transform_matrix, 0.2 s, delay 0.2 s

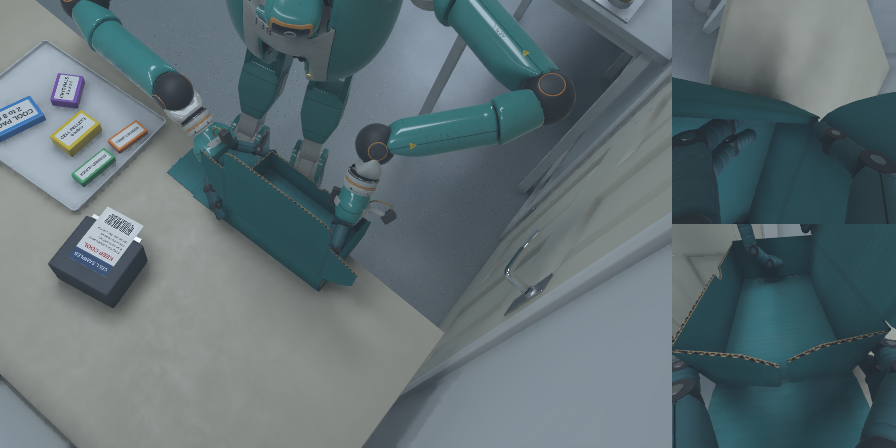R 445 59 883, 29 82 -50, 94 -33 1, 126, tips 0 -86 138, 12 84 139, -12 82 140. L 532 258 920, 61 0 -79, 79 3 61, 59, tips 0 38 146, 12 -38 147, -12 -37 146. Base. Camera 992 248 1963, -45 0 -89, -34 93 17
right matrix: 0.160 0.943 0.291 0.445 0.469 -0.332 0.818 0.059 0.868 0.006 -0.496 0.883; gripper: 0.126; thumb: 0.000 -0.086 0.138; index: 0.012 0.084 0.139; middle: -0.012 0.082 0.140
left matrix: -0.024 0.794 0.608 0.532 1.000 0.028 0.002 0.258 -0.016 0.608 -0.794 0.920; gripper: 0.059; thumb: 0.000 0.038 0.146; index: 0.012 -0.038 0.147; middle: -0.012 -0.037 0.146
base: 0.000 0.000 0.000

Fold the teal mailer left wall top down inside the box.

right matrix: 0.163 0.943 0.289 0.445 0.473 -0.332 0.816 0.059 0.866 0.004 -0.501 0.878; thumb: 0.000 -0.072 0.145; index: 0.012 0.075 0.143; middle: -0.012 0.060 0.148
left matrix: -0.015 0.794 0.608 0.531 1.000 0.022 -0.004 0.263 -0.016 0.608 -0.794 0.917; gripper: 0.058; index: 0.012 -0.036 0.146; middle: -0.012 -0.036 0.146
